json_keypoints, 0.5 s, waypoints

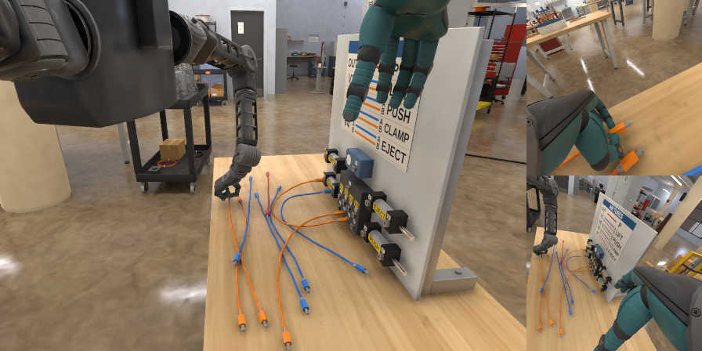R 511 -243 513, -17 7 -98, 39 92 0, 96, tips 15 -12 123, 21 106 124, 4 106 125, -13 107 122. L 91 418 19, 7 31 -95, 95 28 16, 1, tips 18 -35 106, 18 -58 107, 7 -44 63, -10 -42 56. Base. Camera 478 -629 575, -22 90 -38, 97 24 0
{"right": {"points": [531.5, -251.6, 631.2, 488.9, -296.8, 513.2, 534.1, -189.9, 513.1], "thumb": [15.0, -12.1, 123.1], "index": [21.1, 105.7, 124.2], "middle": [4.0, 106.3, 125.3], "ring": [-12.5, 106.7, 121.6]}, "left": {"points": [82.1, 381.2, 132.5, 101.0, 421.4, 20.5, 80.8, 415.5, 17.0], "thumb": [17.6, -35.0, 106.5], "index": [18.3, -58.4, 107.3], "middle": [6.7, -44.3, 63.4], "ring": [-10.0, -41.9, 56.3]}, "base": [0.0, 0.0, 0.000]}

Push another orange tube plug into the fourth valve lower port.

{"right": {"points": [531.7, -251.5, 631.3, 489.2, -296.7, 513.3, 534.4, -189.9, 513.1], "thumb": [14.9, -12.0, 123.1]}, "left": {"points": [166.6, 347.0, 180.1, 183.7, 381.0, 65.8, 163.8, 382.5, 65.0], "thumb": [19.6, -50.7, 96.0], "index": [21.7, -44.5, 98.4], "middle": [6.8, -44.8, 61.8], "ring": [-10.0, -43.2, 55.4]}, "base": [0.1, 0.1, 0.000]}
